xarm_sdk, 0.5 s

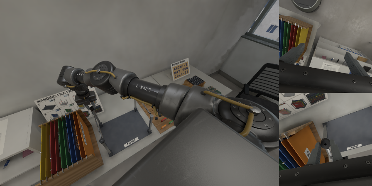R 647 -54 279, 0 0 -100, -26 -97 0, 26. L 408 442 536, 0 0 -100, 0 100 0, 110. Base. Head -38 47. Camera 112 -49 873, 54 -42 -73, -62 -79 0
right.set_servo_cartesian([646.8, -54.0, 278.7, -179.8, 0.0, -14.8])
right.set_gripper_position(199)
left.set_servo_cartesian([408.2, 442.2, 535.6, -180.0, 0.0, -180.0])
left.set_gripper_position(850)
base.move(0.0, 0.0, 0.0)
head.move(-38.0, 47.0)

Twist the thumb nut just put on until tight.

right.set_servo_cartesian([647.2, -53.9, 277.5, -180.2, -0.1, -80.1])
right.set_gripper_position(109)
left.set_servo_cartesian([408.6, 442.2, 535.4, -180.0, 0.0, -180.0])
